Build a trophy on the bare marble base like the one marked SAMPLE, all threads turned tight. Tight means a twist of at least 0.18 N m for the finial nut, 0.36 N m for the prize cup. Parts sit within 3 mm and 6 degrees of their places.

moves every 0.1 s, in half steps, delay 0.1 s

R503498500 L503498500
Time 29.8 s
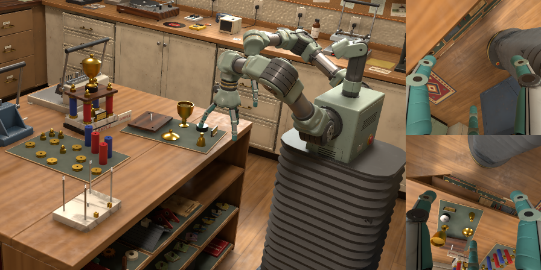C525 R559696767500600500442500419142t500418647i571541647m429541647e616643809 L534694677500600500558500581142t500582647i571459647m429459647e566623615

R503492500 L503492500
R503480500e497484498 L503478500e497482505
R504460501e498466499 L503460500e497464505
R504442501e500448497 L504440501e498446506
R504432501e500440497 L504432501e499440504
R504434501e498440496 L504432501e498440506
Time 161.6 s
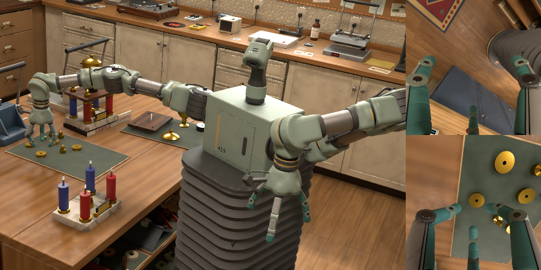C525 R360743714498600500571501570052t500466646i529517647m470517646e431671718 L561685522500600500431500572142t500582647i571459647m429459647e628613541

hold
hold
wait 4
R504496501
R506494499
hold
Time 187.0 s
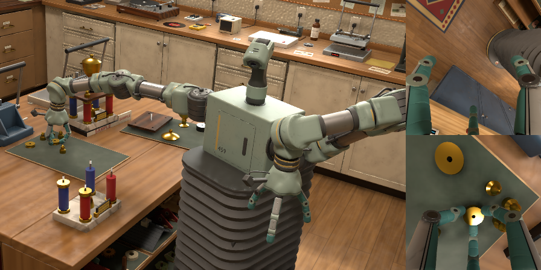C525 R364755746490599505538499593033t500475646i521512645m478512645e437679726 L561685522500600500431500572142t500582647i571459647m429459647e628613541

hold
Ri482489491
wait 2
R512474486
R522450472498500499500
R538424449t500511496i485491493m515493494
R551410431t500509497i488492495m512494495
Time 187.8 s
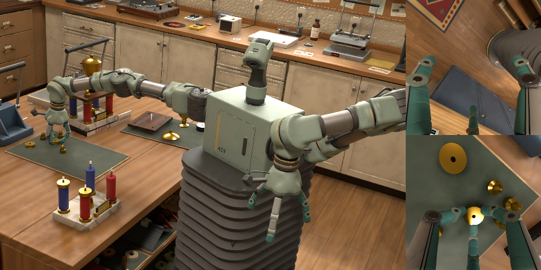C525 R365753745490599505538499593032t500476646i521512646m479512646e439677730 L561685522500600500431500572142t500582647i571459647m429459647e628613541

R565402411
R576400395t500511496i485491493m514493494
R583398382t500512495i483490492m516492493
R588398378t500514494i481489491m517491492
R590400375
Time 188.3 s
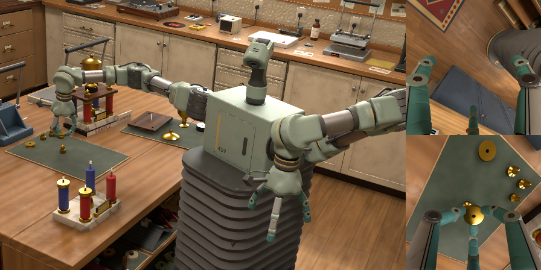C525 R377736728490599504538500593032t500476646i521512646m479512646e451675743 L562685522500600500431500572142t500582647i571459647m429459647e628614541

R593400375500500500500
R594402373
R594404373
R595412369
R598424364
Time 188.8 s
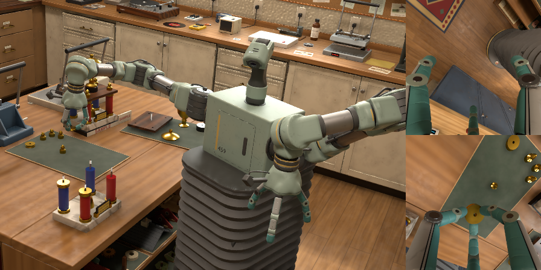C525 R393717704489599505538500592028t500478645i520511646m481511645e453673745 L561685522500600500431500572142t500582647i571459647m429459647e628613541

R602446359
R604466356
R607482355
R608492353e433476411
R608496353t500511496i482491490e429468399
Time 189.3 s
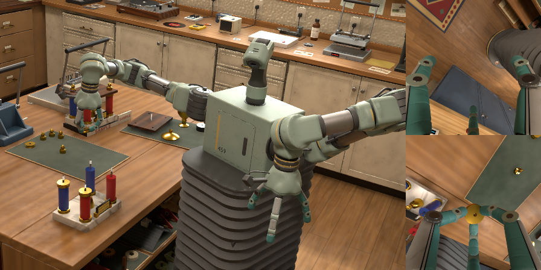C525 R412707677489599505538500592028t500478645i520511646m481511645e444670736 L562685522500600500431500572142t500582647i571459647m429459647e628613541

R608498353e426468379
R607500355498500499500
R605504358
R594510373
R578516396
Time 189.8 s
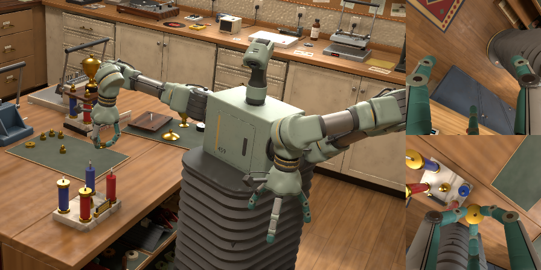C525 R432707648489599505538500593028t500479645i520511646m481511645e429665713 L562685522500600500431500572142t500582647i571459647m429459647e628614541

R555516429t500510496m513492494
R533510460t500505498i488493494m508495497
hold
hold
Ri488494494
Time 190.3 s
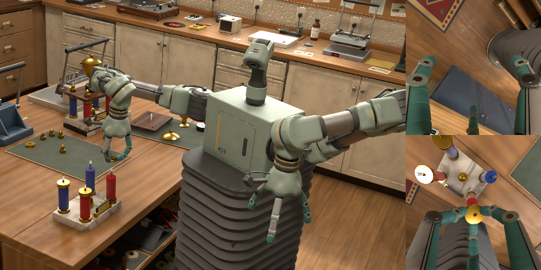C525 R442709634489599504538500593028t500478646i520511646m481511645e424666695 L562685521500600500431500572142t500582647i571459647m429459647e628614542

hold
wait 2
R500498503
R499500504
hold
hold
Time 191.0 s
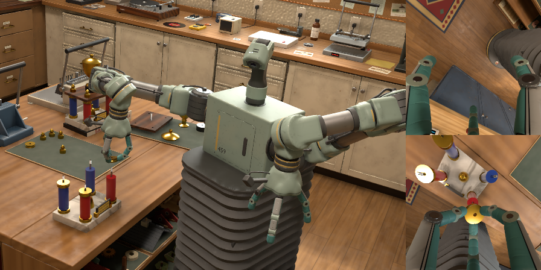C525 R442709634490599504538500593028t500478646i519511646m481511645e423666695 L562685522500600500431500572142t500582647i571459647m429459647e628614542

hold
R502498501502500501500
R503506500508500503500
R504516498517500507500
R505526496522502511500
R505532493525502513500
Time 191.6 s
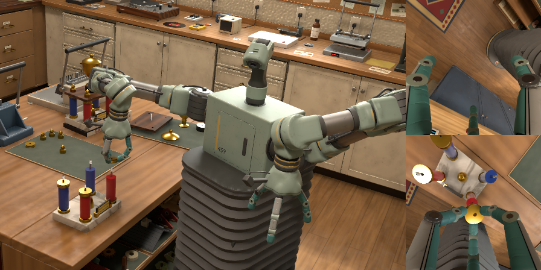C525 R442711634489599507538497592028t500478646i519511646m481511645e423666693 L562685522500600500431500572142t500582647i571459647m429459647e628614541

R505536496520502509500
R504534498
R504526501
R502514501502500501500
Ri488493493m509496496
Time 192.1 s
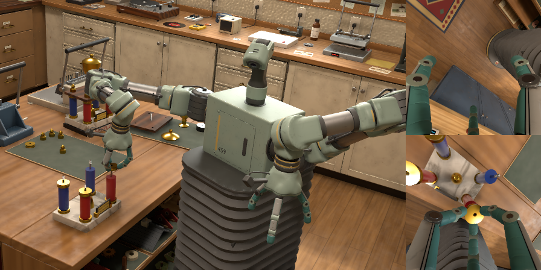C525 R443717633483597519539488591028t500478646i519511646m481511645e422666685 L562685521500600500431500572142t500582647i571459647m429459647e628614542

hold
R502498501
hold
R502500501
R500514503
R500530503t500505498i490495495m507497497
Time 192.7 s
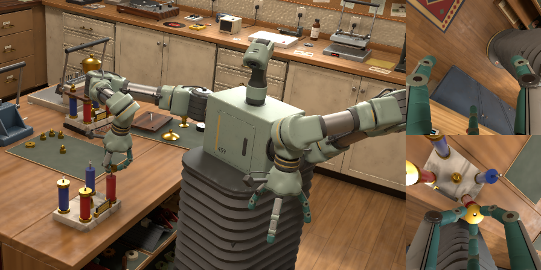C525 R443718633483597520539488591028t500478646i520511646m481511645e422666684 L562685522500600500431500572142t500582647i571459647m429459647e628614542

R500540503t500502499i497498498m502499499
R500542503t500499500i501500500m499500500
R502528501t500498500i502501500m498501500
Rt500497500i503502500m497501500
Rt500496500i504502500m496502500
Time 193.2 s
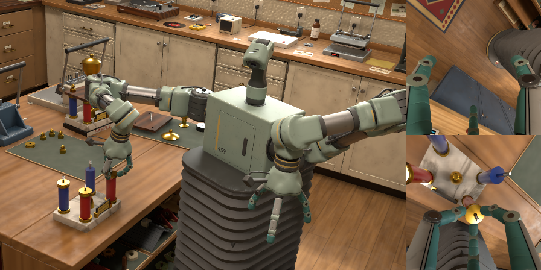C525 R443725633483597520539488591031t500476646i521511646m480512645e422670684 L562685522500600500431500572142t500582647i571459647m429459647e628614542

Rt500491501i509506501m493504501
Ri510507502m493504502
Ri510507501
Rt500498500i503502500
Ri499500500m498501500
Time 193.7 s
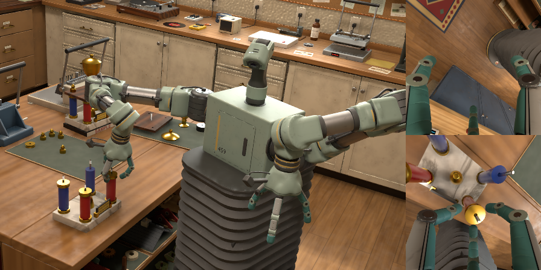C525 R443725633483597520539488591051t500467647i531518646m472516647e422671684 L562685522500600500431500572142t500582647i571459647m429459647e628614541

R495484507t500499500i498499500
R488460514502498501500
R470436533503498502500t500508500i494496500m508495500
R449422555504498505500t500512500i490494500m511494500
R425426579505496506500t500512500i490494500m511494500e525436600
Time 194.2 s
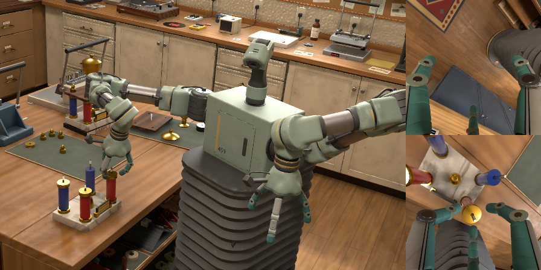C525 R441721635483596520539488591050t500468647i529517646m472516647e422668686 L562685522500600500431500572142t500582647i571459647m429459647e628614542

R404440601507496507500t500505500i491495500m505497500e534448622
R391464614509494509500t500503500i496498500m503498500
R380486621509494509500m503498499
R379506623510494510500t500507498i494496497m509495496
R378518625510494510500t500502499i497498499m504498498
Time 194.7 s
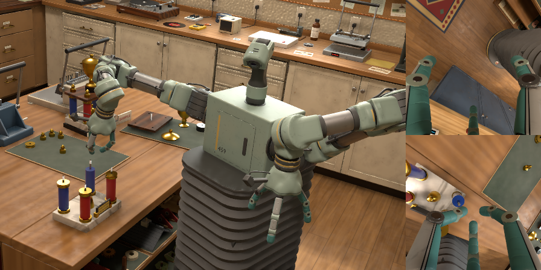C525 R423711653478595524537486592026t500479647i519511647m482510647e428659708 L562685522500600500431500572142t500582647i571459647m429459647e628613541

R378524625510494510500t500499501i500500501m498501501
R380528626510494510500t500497501
R380530626512494511500
R381534624512494511500
R379538623512494511500
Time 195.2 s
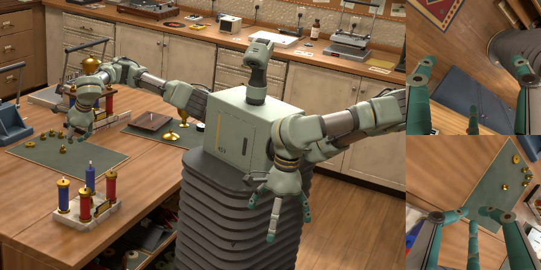C525 R399716677472592528534482592023t500480646i517510647m483510646e437666727 L562685522500600500431500572142t500582647i571459647m429459647e628613541

R379542623511494512500
R380544621511492512500
R380546621511494512500
R382546620510494510500
R382546620510494510500
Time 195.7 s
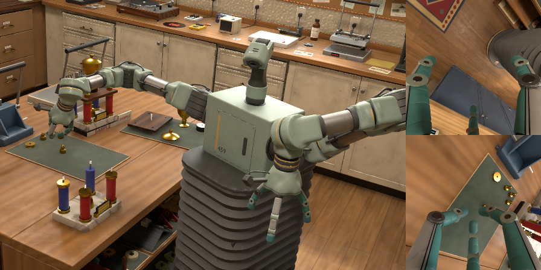C525 R376724700465588534532477592024t500480646i517510647m483510647e442672734 L561685522500600500431500572142t500582647i571459647m429459647e628613541

R382546620510494510500
R380546619511494512500
R381546617509494511500
R386548613509494511500
R397544601509494511500
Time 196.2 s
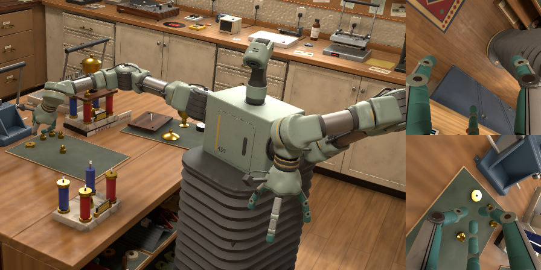C525 R353734724460583538530473591024t500480646i517510647m483510647e440673731 L561685522500600500431500572142t500582647i571459647m429459647e628613541

R415542582508494510500
R438530557
R464518531504498505500
hold
hold
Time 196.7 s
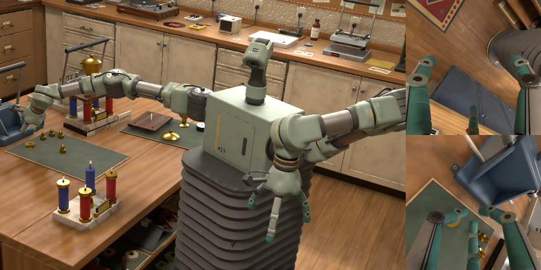C525 R337742740455580541528470591024t500480646i517510647m483510647e432677719 L561685522500600500431500572142t500582647i571459647m429459647e628613541

hold
hold
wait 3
R504496498
hold
hold
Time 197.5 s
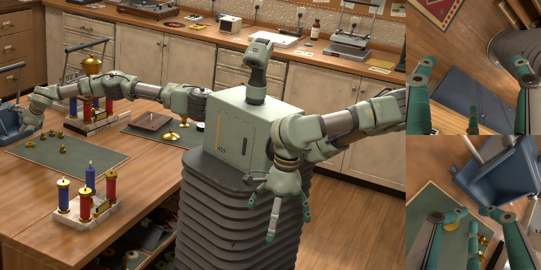C525 R336742740454579541529469591024t500480646i517510647m483510647e431677717 L561685522500600500431500572142t500582647i571459647m429459647e628613541

hold
R506512499
R507528500498500499500
R507542500
R504546501
R504544501
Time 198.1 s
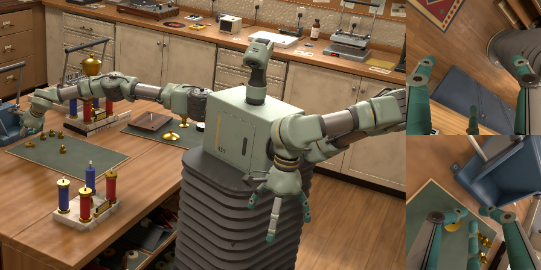C525 R337746740455579541529470591024t500480646i517510647m483510647e431679717 L561685522500600500431500572142t500582647i571459647m429459647e628613541

R503540500
R503528500
R507514497498500499500
R519504487495498497500e500486510
R534498473491500491500e509476526
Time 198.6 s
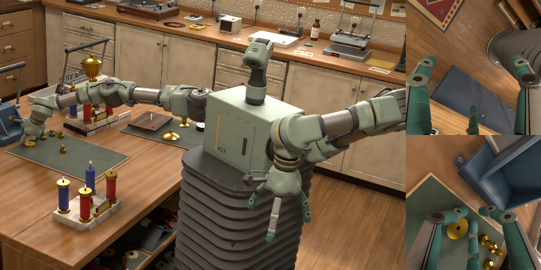C525 R337753740455580541529470591024t500480646i517510647m483510647e430683714 L561685522500600500431500572142t500582647i571459647m429459647e628613541

R548498463488500486500e515468535
R555498456485500482500
R558498453485500482500
R559498451485500482500t500499501
R559498451484500481500
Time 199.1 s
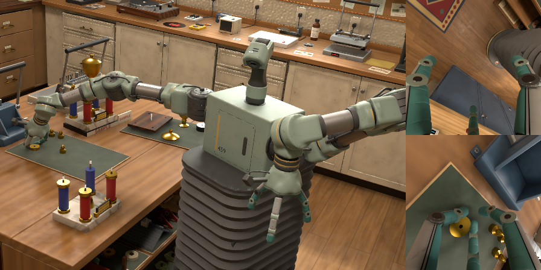C525 R344754733462586534526474593023t500481646i517510647m483510647e433678720 L562685522500600500431500572142t500582647i571459647m429459647e628613541

R559498451484500481500t500498501
R556498451484500481500
R551498455485500482500t500497501
R535490471485500482500
R520482485482500480500t500493501i503502500m496502500
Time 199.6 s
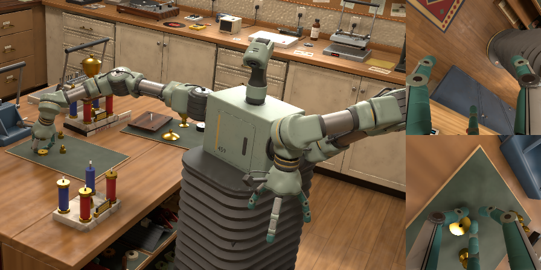C525 R355754724472593525523481595023t500481646i517510647m483510646e436676726 L562685522500600500431500572142t500582647i571459647m429459647e628613541

R511470495479502478500t500483501i511506500m489506500
R510460492476504476500t500487500i512507500m488507500
R519454484472510473500t500493499
R526454477472512473500
R530458475476514476500
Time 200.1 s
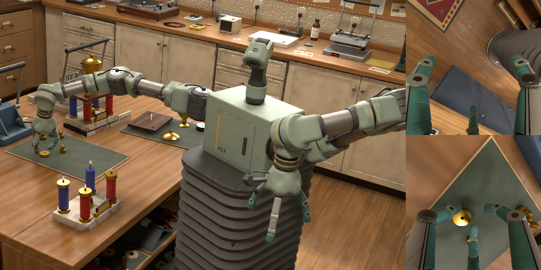C525 R358750721486598512523491597050t500466647i528516647m472516647e434675723 L561685522500600500431500572142t500582647i571459647m429459647e628613541

R527464475479512481500
R519474484488510486500
R511484491
R508490496498502496500
R504494498
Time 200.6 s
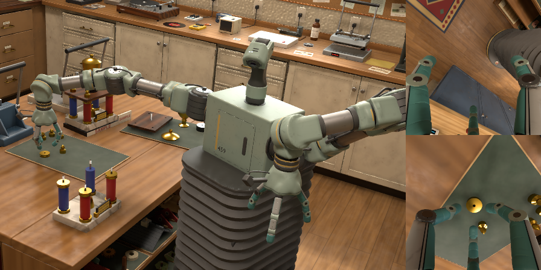C525 R363744717499600500530500595052t500466646i530517647m470517647e433673720 L561685522500600500431500572142t500582647i571459647m429459647e628613541

hold
hold
R502512501
R499528504
R498544506
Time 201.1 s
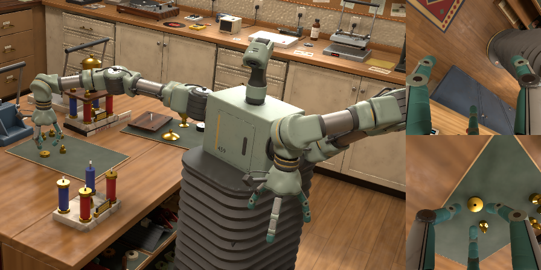C525 R363744716500600500530500595052t500466646i530517647m470517647e432673720 L561685522500600500431500572142t500582647i571459647m429459647e628613541

R498552506t500504500i496497500m504498500
R499550504t500511500i490494500m510494500
R502544501t500503499i495497498m505497498
R502528501t500501500i497499500m502499500
Rt500501500i498499500m501499500
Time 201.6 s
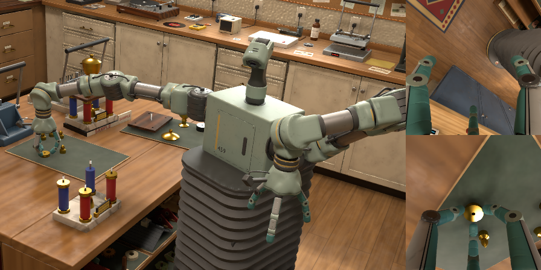C525 R362754717500600500530500595037t500473646i523513647m477513646e431678716 L561685522500600500431500572142t500582647i571459647m429459647e628613541

Rt500508498i491495497m508495497
Rt500513495i484491493m516491493
Rt500515494i481489491m519490491
hold
R506496499t500513495m517491492
